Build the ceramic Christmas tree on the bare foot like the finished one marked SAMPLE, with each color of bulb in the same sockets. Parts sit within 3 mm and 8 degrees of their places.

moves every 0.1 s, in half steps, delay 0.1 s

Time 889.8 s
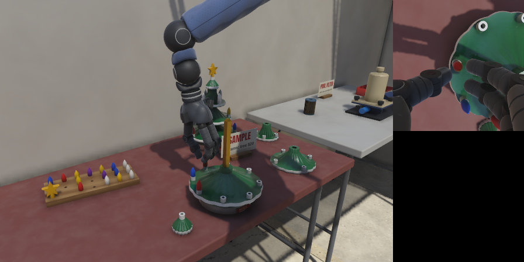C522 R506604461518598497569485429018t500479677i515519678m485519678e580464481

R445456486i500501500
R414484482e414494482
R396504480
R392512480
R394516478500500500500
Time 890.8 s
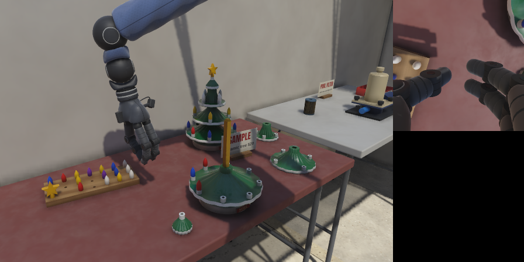C522 R455606453520598496569483430018t500479677i515520678m485519678e532467465

R394518478500500502500
R396518478500500502500
R394514480
R396516478
R398518478500500502500
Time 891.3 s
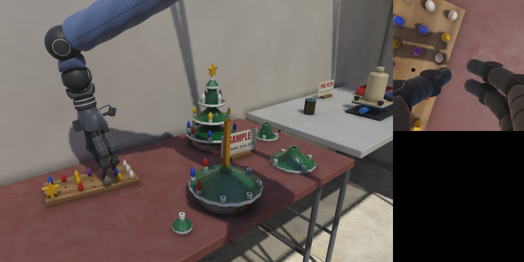C522 R426611448520598495569483430018t500479677i515520678m485519678e506475446

R406520481
R435524487
R463524491
R488514497
hold
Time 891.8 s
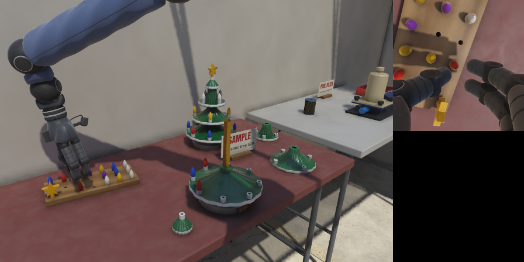C522 R410618445520598495569482430018t500479677i515520678m485519678e491483429

hold
hold
R504512498
R504526498
R504534496
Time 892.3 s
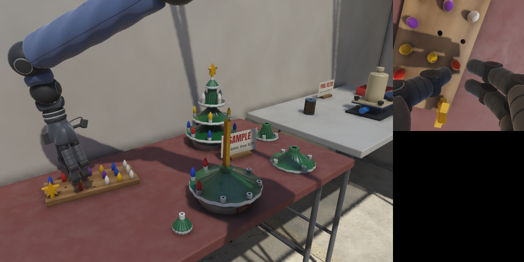C522 R410620446519598495569483430018t500479677i515520678m485519678e491484428

R504530496502500502500t500501500
R504520498t500504499i500498500m500498500
R504510498t500501500
Rt500503499
Rt500499500
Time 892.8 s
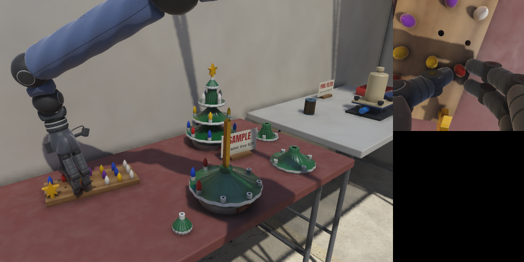C522 R410626446518598496569485429014t500481676i515518678m485518678e490489425

Rt500499501
Rt500503501i500496500m500496500
hold
Rt500503500i500496500m500496500
Rt500504500i500499500m500496500
Rt500499500i500501500m500496500
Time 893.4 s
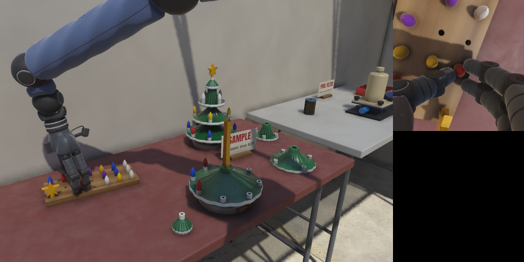C522 R410626446518598496569485429007t500485676i515515678m485514678e490489425

Rm500496500
Rm500495500
Rt500500501i500499500m500501500
Rt500503499i500496499m500499499
Rt500506498i500494498m500497498
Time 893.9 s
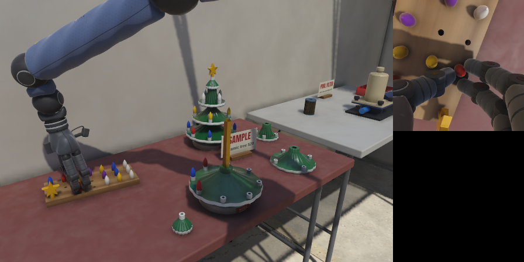C522 R410626446518598496569485429006t500485676i515517678m485509678e490489425

Rt500508497i500493498m500495498
Rt500506498
R506486496t500506498i500493498
R506464496
R512442495i500492497m500499499
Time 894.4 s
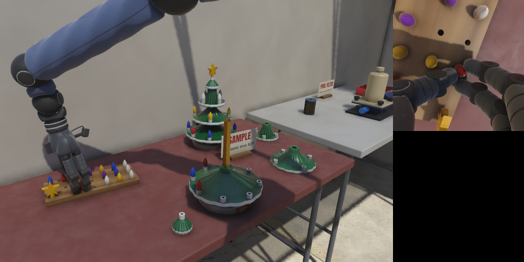C522 R410624446518598496569484429000t500488675i515516678m485505676e491487427

R521430492e517454535
R547438484498500498500e536452551
R574456472e555462568
R596474467e572476577
R604484464e578486572
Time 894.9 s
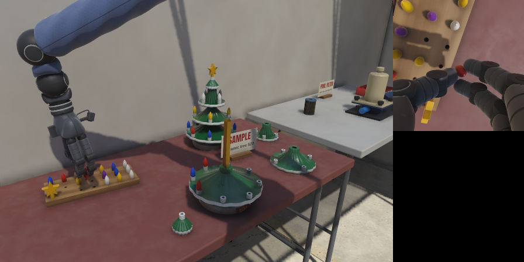C522 R419612442518598496569484430000t500488675i515516678m485504675e501475441

R603490462e575490563
R603492460e566492553
R603492460
R605490462
R606492464
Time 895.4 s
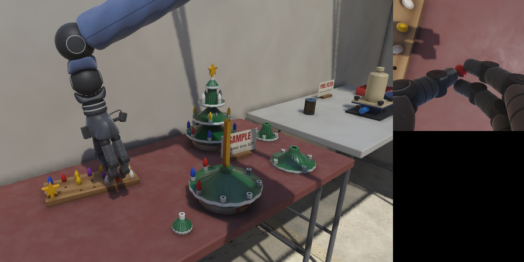C522 R449609431518598496569485430000t500488675i515516678m485504675e526470462

R605492462
R603492462e561498534
R603492462e563498531
R604492464e562500529
R606490466e562498527
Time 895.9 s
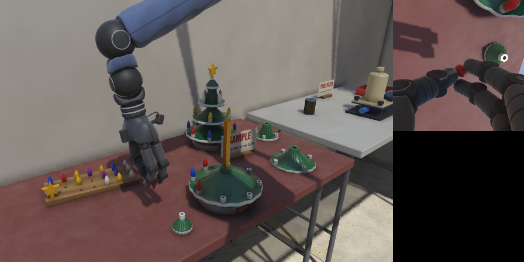C522 R476607422518598496569484430000t500488675i515516678m485504675e545469471

R606492468
R606490472
R607490480
R607492486e576500522
R608492496e584498522
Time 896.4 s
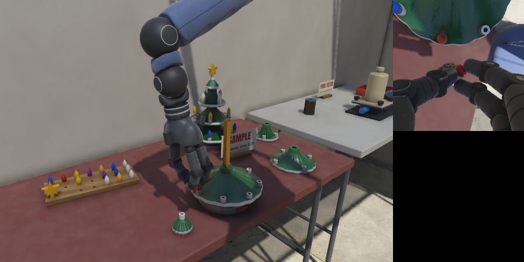C522 R504605415518598495569484430000t500488675i515516678m485504675e564469478

R607492510e598494523
R604494522
R597494531
R578502528
R551514518
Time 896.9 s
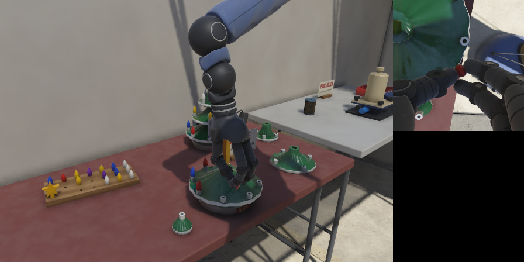C522 R528604418518598495569484430000t500488675i515516678m485504675e586468481

R523516508
R506508502
R502500498502500500500
hold
Ri500491496
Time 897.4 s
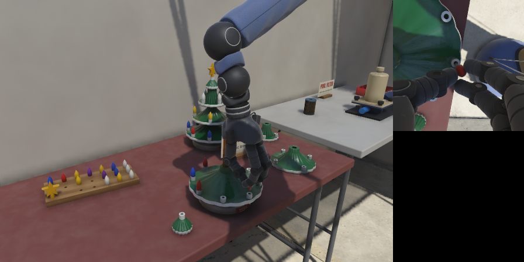C522 R535607421518598495569484430000t500488675i515516678m485504675e593469482

R502498498502500498500
R498502500507500491500
R498506500507500489500
R498508498
R502508498502500498500
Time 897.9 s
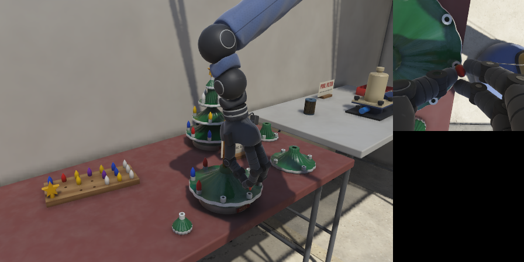C522 R535608422523597499568483429000t500488675i515515678m485504675e586470481

R504508498
R502506496
R500506496
R500506498
R500508498
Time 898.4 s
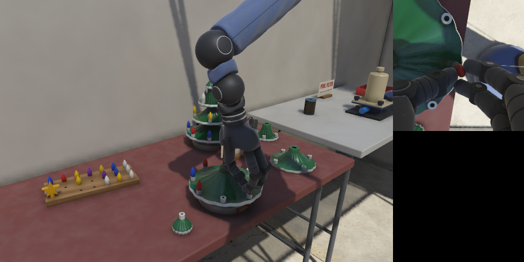C522 R535610421524597499568483429000t500488675i515515678m485504675e584471481

R502508498
hold
hold
hold
hold
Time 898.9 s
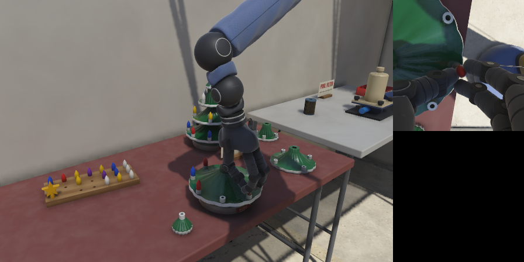C522 R535611422524597499568483429000t500488675i515516677m485504675e584472481

hold
hold
hold
hold
hold
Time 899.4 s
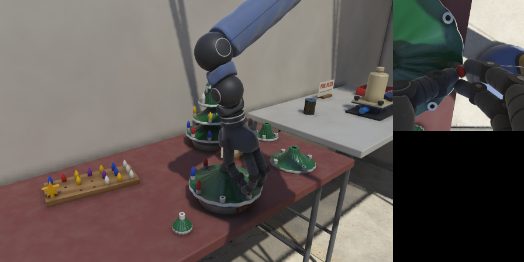C522 R535611422524597499568483429000t500488675i515516677m485504675e584472481

hold
hold
hold
hold
hold
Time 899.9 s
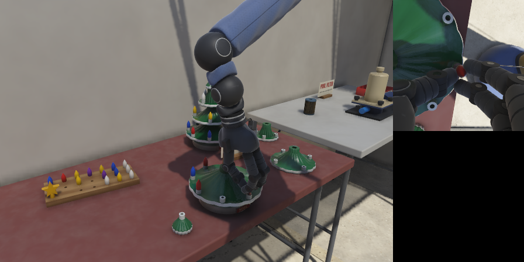C522 R535611422524597499568483429000t500488675i515516677m485504675e584472481

hold
hold
hold
R504498498
R504492498
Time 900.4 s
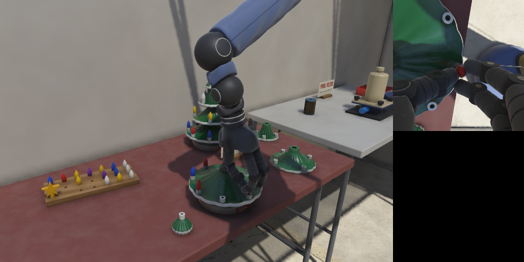C522 R535611422524597499568483429000t500488675i515516677m485504675e584471481

R504484496e508492501
R502478496e508490501
R500480496e506490502
R502484498
hold
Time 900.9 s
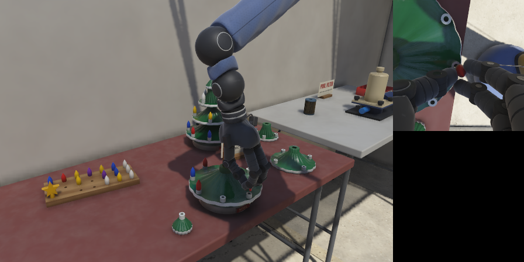C522 R535608421524597499568483429000t500488675i515516677m485504675e585469481

hold
hold
R500500498502500506500
R502502498503500512500
R504504496503500510500
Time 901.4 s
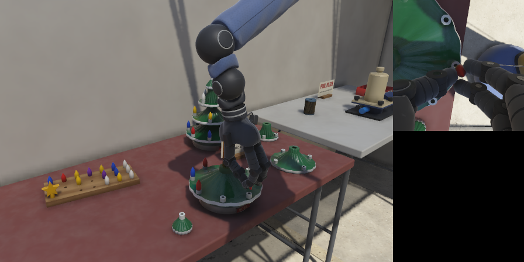C522 R535607422522597500568484429000t500488675i515516677m485504675e586469481

R502506498
R500508498
R500510498
R500508498
R502506498
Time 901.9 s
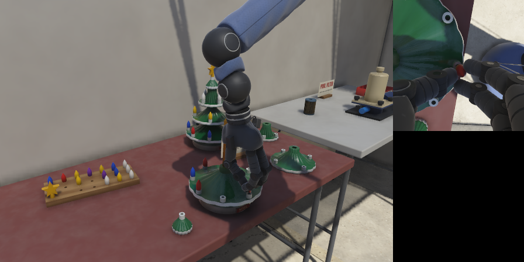C522 R535610422518598501569488429000t500488675i515516677m485504675e588471481

R502508498
R502510496
R502506496
hold
hold
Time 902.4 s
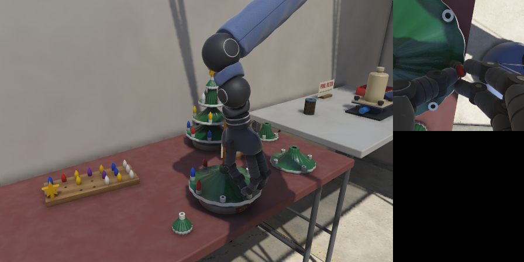C522 R535612421518598501569488429000t500488675i515516677m485504675e587471481

R502500498
R502504498
R502504498
Rt500504499i500494499
Rt500501499i500498499
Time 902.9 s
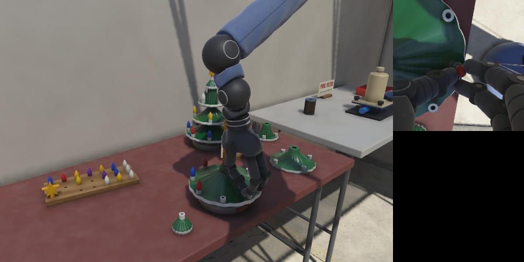C522 R535613422518598501569488429000t500488675i515515677m485504675e587472481

Rt500499500i500501500m500501500
Rt500498500i500502500m500503500
R500500498t500497500i500503500m500504500
Rt500496500i500504500m500505500
Rt500494501i500505500m500510502
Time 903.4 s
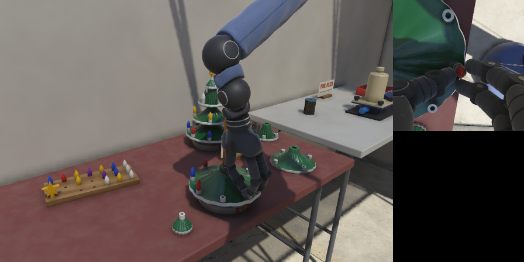C522 R535614422518598501569488429006t500485675i515518678m485507675e587472481

Ri500503501m500510503
R502492498i500499500m500509502
R502472498i500498500m500505501
R500448498t500499500m500503501
R492428501
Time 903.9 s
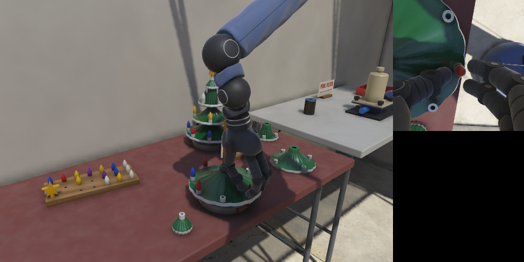C522 R535612422518598501569488429018t500479676i515521678m485518677e588471481

R478422504e512472503
R447440514500502500500e482474499
R416464524e452484496
R398488532498502498500e435492493
R394504532498502498500e427498489
